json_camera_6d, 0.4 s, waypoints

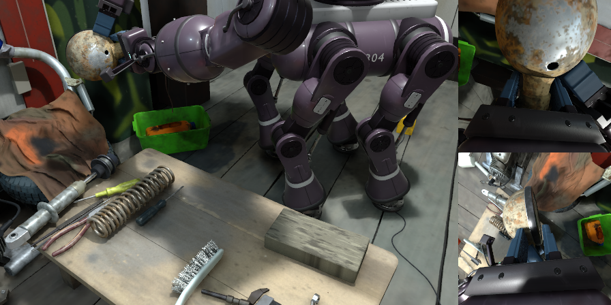R -311 -306 987, -43 83 34, -22 -47 86, 28. L -267 -264 1009, -65 -29 70, -21 -82 -53, 50. Camera 662, 0 -84 -55
{"right": {"position": [-0.311, -0.306, 0.987], "rotation": [-0.873, -0.297, -0.386, -0.219, -0.468, 0.856], "gripper": 0.028}, "left": {"position": [-0.267, -0.264, 1.009], "rotation": [-0.731, 0.489, -0.475, -0.208, -0.824, -0.527], "gripper": 0.050}}

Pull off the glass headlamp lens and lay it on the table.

{"right": {"position": [-0.311, -0.305, 0.987], "rotation": [-0.874, -0.297, -0.385, -0.218, -0.469, 0.856], "gripper": 0.000}, "left": {"position": [-0.266, -0.266, 1.008], "rotation": [-0.735, 0.476, -0.484, -0.189, -0.828, -0.527], "gripper": 0.039}}
